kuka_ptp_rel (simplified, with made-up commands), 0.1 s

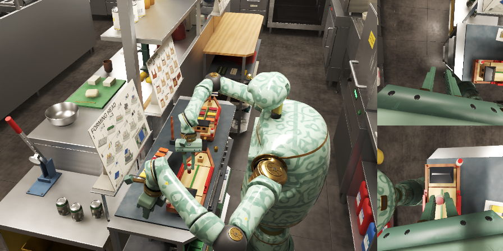R joints 104 20 -99 107 124 -73 1, 381 37 1077, -9 35 -93, 97 23 -1, 22. L joints 114 80 -89 113 132 -113 61, 424 398 1177, 25 -5 -97, -18 -98 0, 24. Torso joints 385. Base. Camera 69 1137 2081, 22 -79 -57, -97 -26 -2

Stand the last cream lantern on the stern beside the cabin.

R: PTP_REL {A1 -0.09, A2 -0.73, A3 0.09, A4 0.06, A5 -0.44, A6 0.41, A7 0.45}
R: GRIP(0.3)
L: PTP_REL {A1 -0.01, A2 0.02, A3 0.00, A4 -0.02, A5 -0.01, A6 0.02, A7 -0.05}
